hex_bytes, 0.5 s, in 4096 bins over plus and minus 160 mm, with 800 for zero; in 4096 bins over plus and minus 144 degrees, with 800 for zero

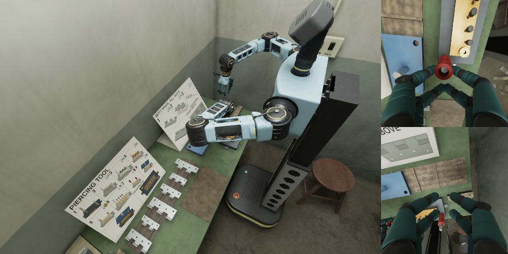R 164 781 971, 0 100 0, 65 0 76, 18, tips 18 -17 131, 19 17 131, -19 17 131, -19 -16 131. L 130 874 706, 0 100 0, 90 0 -43, 21, tips 18 17 130, 19 -20 131, -19 -5 127, -19 5 126. Base. Camera 1002, -6 75 66, 100 8 0

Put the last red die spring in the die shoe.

800800800800800800D7480080080080080080080080080080080080080080799D801802800F2880C7E47F48008137E980081F7E18007E17E1800800800
